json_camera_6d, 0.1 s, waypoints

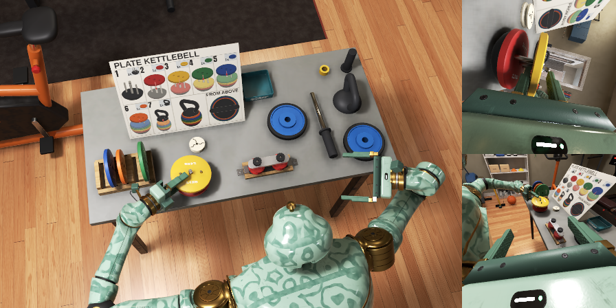R 326 63 1274, -94 -2 33, 8 -98 17, 110. L -154 82 1465, 72 -54 43, 13 -50 -86, 32. Base. Camera 1462, 0 -40 -92
{"right": {"position": [0.326, 0.063, 1.274], "rotation": [-0.321, -0.185, -0.929, 0.076, -0.983, 0.170], "gripper": 0.110}, "left": {"position": [-0.154, 0.082, 1.465], "rotation": [-0.681, -0.672, 0.292, 0.128, -0.502, -0.855], "gripper": 0.032}, "base": [0.000, 0.000, 0.000]}

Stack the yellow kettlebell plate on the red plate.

{"right": {"position": [0.326, 0.064, 1.274], "rotation": [-0.320, -0.184, -0.929, 0.076, -0.983, 0.169], "gripper": 0.110}, "left": {"position": [-0.154, 0.084, 1.466], "rotation": [-0.684, -0.669, 0.292, 0.184, -0.545, -0.818], "gripper": 0.029}, "base": [0.000, 0.000, 0.000]}
